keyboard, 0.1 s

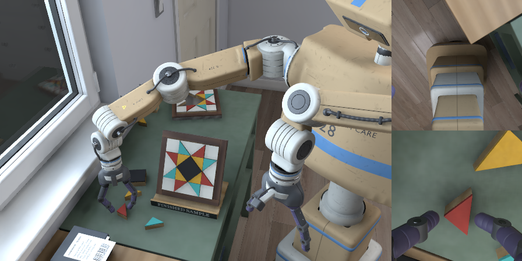R -260 877 779, 5 98 -20, 97 0 23, 36, tips 0 -26 146, 0 27 147. L 158 657 522, 0 100 0, -69 0 73, 126, tips 0 75 146, 0 -74 147. Base. Camera 1730, -2 60 80, 100 3 0

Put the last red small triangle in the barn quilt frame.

-
